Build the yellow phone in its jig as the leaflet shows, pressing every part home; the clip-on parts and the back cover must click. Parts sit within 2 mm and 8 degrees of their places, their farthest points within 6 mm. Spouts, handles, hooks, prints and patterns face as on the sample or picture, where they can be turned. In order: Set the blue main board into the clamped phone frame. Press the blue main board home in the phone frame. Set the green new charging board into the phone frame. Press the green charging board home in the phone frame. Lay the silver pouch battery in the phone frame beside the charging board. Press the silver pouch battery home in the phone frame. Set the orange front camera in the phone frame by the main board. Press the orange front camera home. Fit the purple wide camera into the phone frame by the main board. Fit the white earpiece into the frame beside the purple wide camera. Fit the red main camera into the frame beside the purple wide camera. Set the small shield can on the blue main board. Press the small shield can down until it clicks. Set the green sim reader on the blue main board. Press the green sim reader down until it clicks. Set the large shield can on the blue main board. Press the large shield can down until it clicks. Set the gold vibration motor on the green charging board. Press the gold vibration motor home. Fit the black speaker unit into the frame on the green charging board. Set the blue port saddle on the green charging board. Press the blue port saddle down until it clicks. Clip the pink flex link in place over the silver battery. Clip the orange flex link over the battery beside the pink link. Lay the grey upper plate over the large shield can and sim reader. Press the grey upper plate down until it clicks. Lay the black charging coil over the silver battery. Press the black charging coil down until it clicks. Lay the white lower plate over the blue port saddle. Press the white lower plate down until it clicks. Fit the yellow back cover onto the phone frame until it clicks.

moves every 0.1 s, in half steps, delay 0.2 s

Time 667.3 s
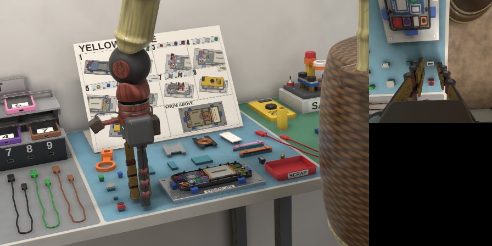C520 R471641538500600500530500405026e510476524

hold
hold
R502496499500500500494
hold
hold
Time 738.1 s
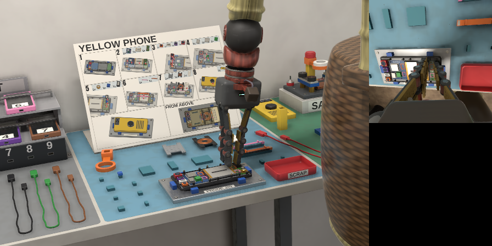C520 R520636568487599496594514530015e550468548

R496516495
R496508495
R497502497
R499500496
hold
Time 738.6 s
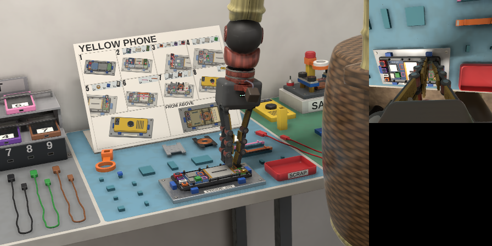C520 R520636568487599496594513530015e549468548

R500502497
hold
hold
R500506497
R500510497
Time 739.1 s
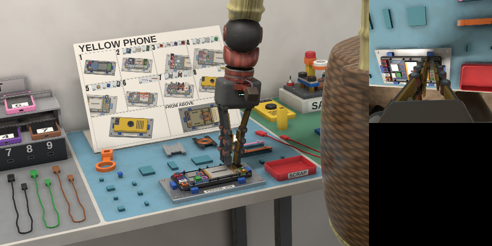C520 R520636568487599496594514530015e550468547

R500514497
R499520496
R496524495
R493528495
hold
R492524494
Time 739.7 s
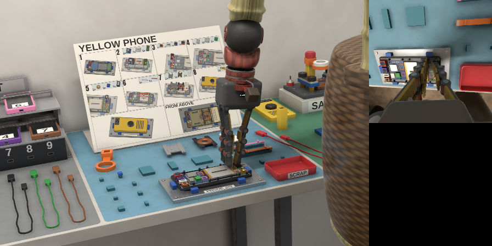C520 R520636569487599496594513530015e549469548

R493510495
R496500495
R496498495
hold
R499500496
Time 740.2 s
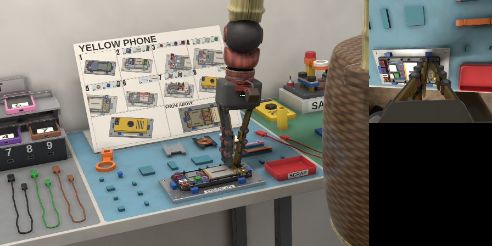C520 R520636569488599496594513530015e549468548

hold
hold
R503498497498500501503
R503492497
R512490495
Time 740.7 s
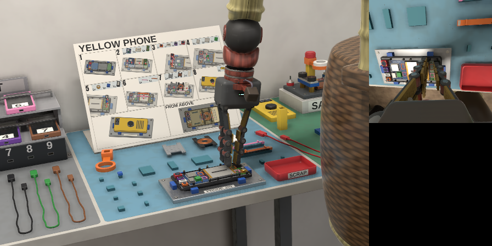C520 R520636568487599496594514530015e550468547

R519490495
R526494491
R526496491
R518498493
hold
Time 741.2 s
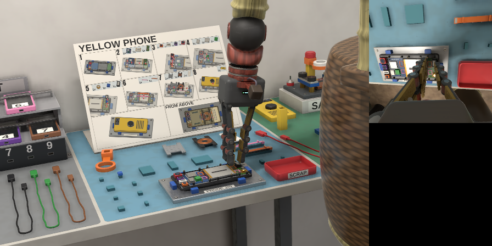C520 R522635567486599495594514530018e553467546

hold
hold
hold
R504498499
R503502497
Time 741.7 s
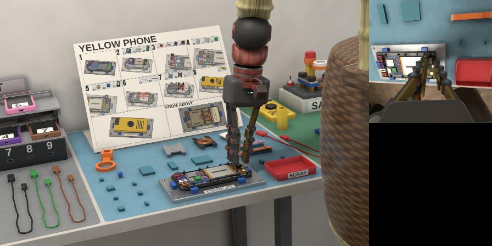C520 R524635567486599495594514530018e554467546

R503506497
R503508497
R502506499
R502504499
hold
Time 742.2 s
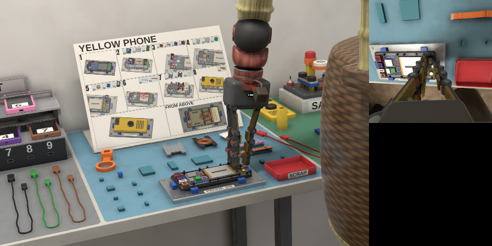C520 R524636566487599495594514530018e554468546

hold
hold
R503496500500500500490
hold
hold
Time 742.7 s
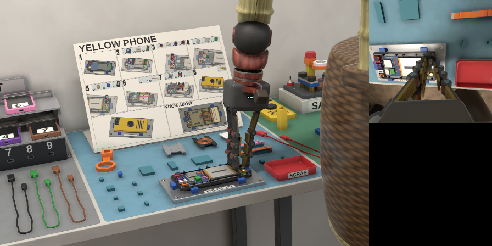C520 R524637566487599495594514530018e554469546

R502498499
hold
hold
hold
hold
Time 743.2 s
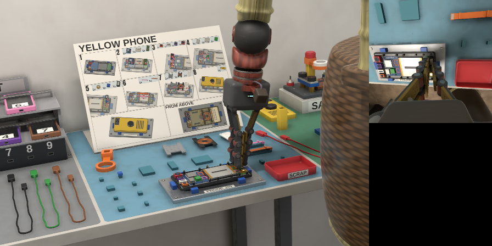C520 R524637567487599495594514530006e554469546

R502500499500500500509
R502498499
Re492502506
R503496497
R503494497
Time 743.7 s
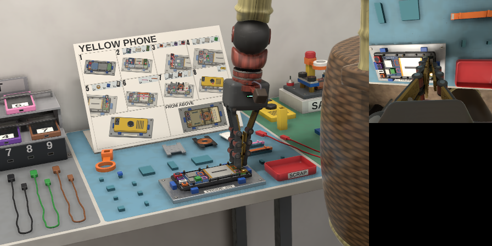C520 R524637567487599495594514530006e553468546

R504492499
hold
R503494500
hold
hold
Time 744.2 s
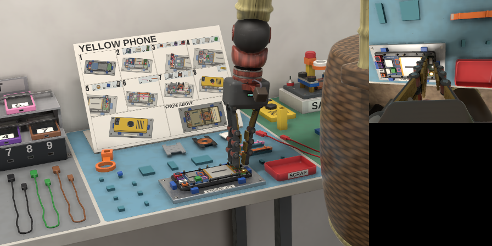C520 R524636567487599495594514530015e553468546

R502494499
R502492499
R496492501
R490494503
R485496507
R485498507
R488500505
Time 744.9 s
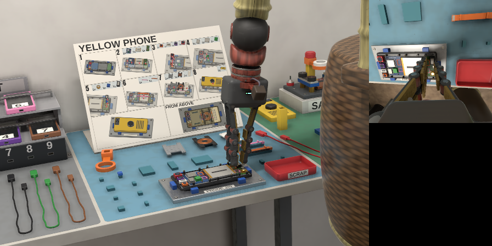C520 R522635567487599495594514530015e552467547

R494502502
R500506500
R502508499
R502506499
R502504499
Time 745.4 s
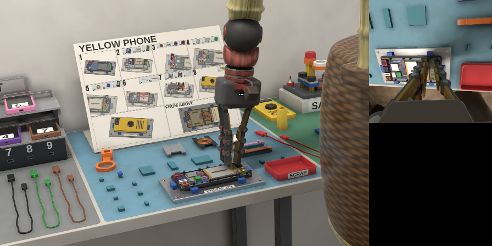C520 R520636568487599495594514530015e550468548

R502502499
R502500499
hold
hold
R503490500501500502509
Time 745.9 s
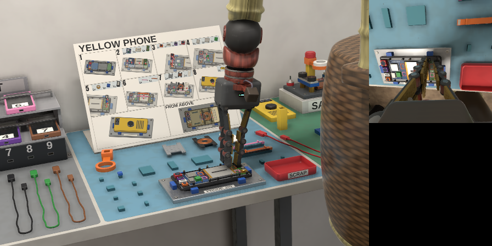C520 R520636568487599495594514530015e550468548

R502480499
R497470500
R492468499
R476476502
R460488505500500497500
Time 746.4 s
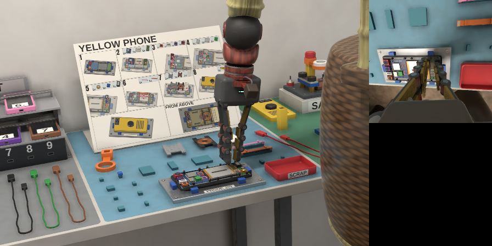C520 R519633568487599496594514530017e550464547

R438498507501500494500
R421500511
R406498512502500496500
R401496512502500496500
R398494511503500495500
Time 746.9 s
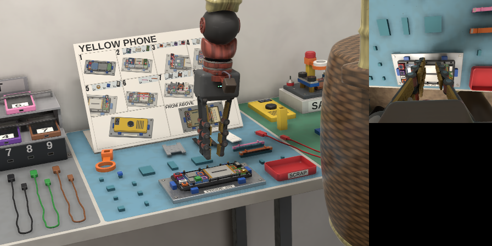C520 R507631570490599496595511530024e539463549

R396496513503500495500
R395496514502500496500
R396496513502500496500
R399496513502500496500
R404496512502500496500
